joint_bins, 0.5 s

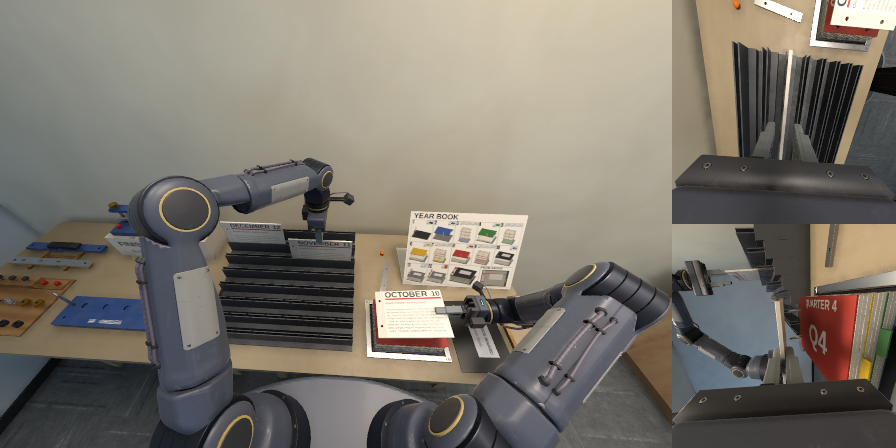R joints 44 56 -8 87 39 94 110, 371 -295 920, 0 99 -16, 0 -16 -99, 5. L joints -10 42 16 76 -30 74 -56, 533 80 1069, 0 0 -100, -100 0 0, 26. Torso joints 577. Base. Camera 55 3 1594, 71 4 -70, 5 -100 0

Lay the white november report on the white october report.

131 141 127 121 127 124 122 1 131 136 125 138 124 110 131 59 128 128 128 128
